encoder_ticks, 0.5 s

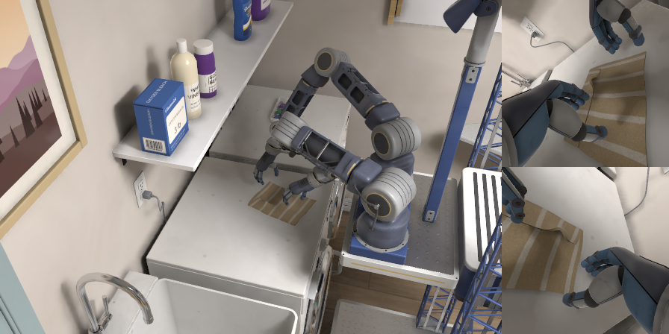R joints 46 68 30 104 -17 9 -61, 647 -257 51, -18 -12 -98, 71 68 -21, 53, tips 13 6 105, 18 72 106, 3 72 105, -11 72 102. L joints -24 80 41 113 62 -84 -3, 525 -176 43, 18 -8 -98, -87 -48 -12, 53, tips 13 -7 104, 18 -72 105, 3 -72 105, -11 -72 102. Torso joints 732. Camera 259 1223 1377, 23 -73 -64, -96 -29 -1
2577,2818,2385,3227,1853,2149,1355,53,13,6,105,18,72,106,3,72,105,-11,72,102,1774,2957,2518,3330,2758,1094,2011,53,13,-7,104,18,-72,105,3,-72,105,-11,-72,102,732

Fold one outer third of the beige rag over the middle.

2661,2903,2491,3168,1762,2273,1190,53,13,6,105,18,72,106,3,72,105,-10,72,102,1754,3007,2596,3219,2953,1038,2053,53,13,-6,104,18,-72,105,3,-72,105,-11,-72,102,733
